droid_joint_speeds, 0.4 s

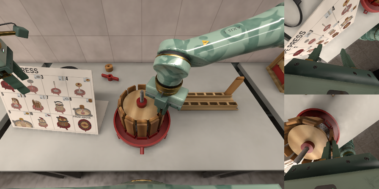R joints 111 24 -111 121 -108 84 -81, 348 -73 1053, 0 0 -100, -50 -86 1, 7. L joints 102 73 -87 112 138 -122 23, 403 373 1139, 0 -1 -100, -85 -52 1, 61. Torso joints 403. Base. Head -1 52. Camera 120 -1 1433, 62 -1 -79, -1 -100 0

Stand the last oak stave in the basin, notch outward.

[0.01, 0.00, 0.01, -0.01, 0.01, 0.01, -0.01, 0.78, 0.00, 0.00, 0.00, 0.00, 0.00, 0.00, 0.00, 0.45, 0.000, 0.000, 0.000, 0.000, 0.00, 0.00]
